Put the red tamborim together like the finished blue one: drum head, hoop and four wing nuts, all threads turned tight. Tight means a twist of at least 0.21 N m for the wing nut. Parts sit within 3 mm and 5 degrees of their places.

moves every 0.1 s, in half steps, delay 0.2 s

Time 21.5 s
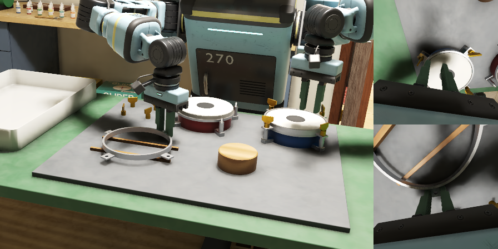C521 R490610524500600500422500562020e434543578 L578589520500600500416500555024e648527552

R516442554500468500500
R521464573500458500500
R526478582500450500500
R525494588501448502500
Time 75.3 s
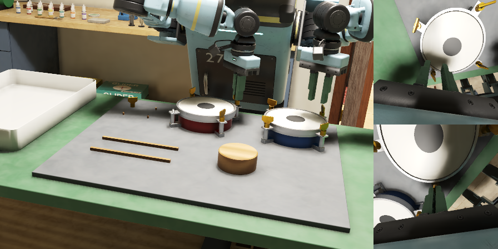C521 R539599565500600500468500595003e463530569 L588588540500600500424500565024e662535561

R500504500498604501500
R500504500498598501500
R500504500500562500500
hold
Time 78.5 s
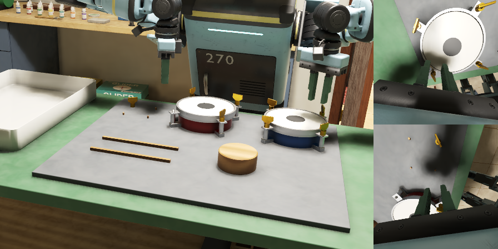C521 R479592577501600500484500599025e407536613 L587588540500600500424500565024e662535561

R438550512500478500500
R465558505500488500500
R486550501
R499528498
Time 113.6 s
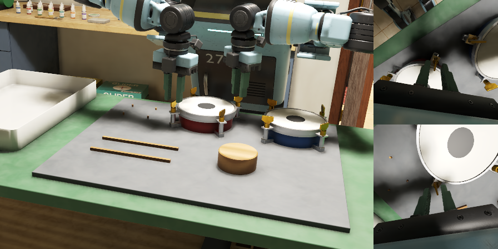C521 R493592545500600500589500455031e427527589 L539591564500600500556500417032e612539535

R414460521500500500506 L583462456500500500506
R426474517500500500500 L569476461
R449482513 L548484474
R474490506 L523492487
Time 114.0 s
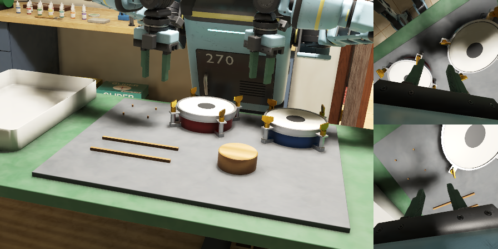C521 R476580550500600500589500455050e416526602 L555580555499600500556500417049e632537540

R491498502 L506498495
Re501494502
hold
hold
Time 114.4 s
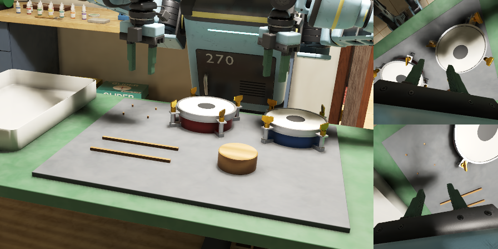C521 R471579551500600500589500455050e414527605 L560578553500600500556500417049e635537541

hold
R500500500
hold
hold
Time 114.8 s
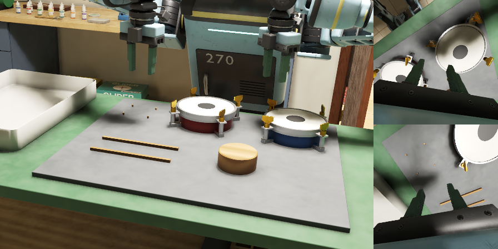C521 R471579551500600500589500455050e415526605 L560579553500600500556500417049e635537541

hold
hold
hold
hold
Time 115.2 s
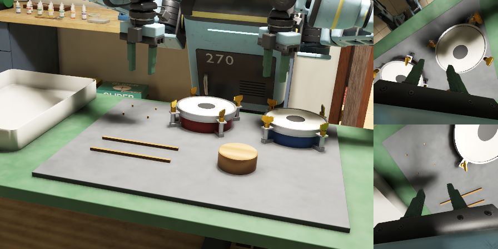C521 R471579551500600500589500455050e415526605 L560579553500600500556500417049e635537541

hold
hold
hold
hold
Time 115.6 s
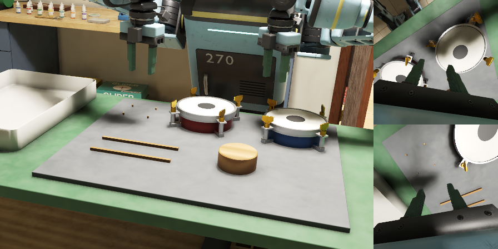C521 R471579551500600500589500455050e415526605 L559579553500600500556500417049e635537541

done
